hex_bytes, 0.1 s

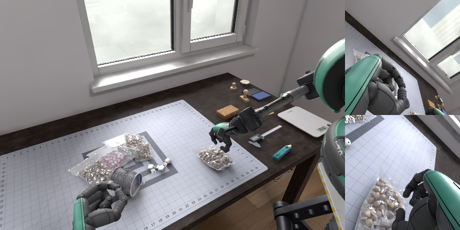R 177 604 660, 1 100 1, -51 0 86, 11, tips 17 28 106, 17 66 107, 6 43 74, -9 41 66, -22 39 60. L -115 397 311, 63 9 77, 78 -1 -63, 0, tips 17 -40 105, 20 -51 107, 7 -44 68, -10 -41 60, -22 -40 55. Camera 679, -1 56 83, 100 1 0

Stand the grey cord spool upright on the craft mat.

7FE7FE7AB800800800E1C800800800800800800800800800800800800800800800800800800800800800FED800800800800800800800800800800800800800800800
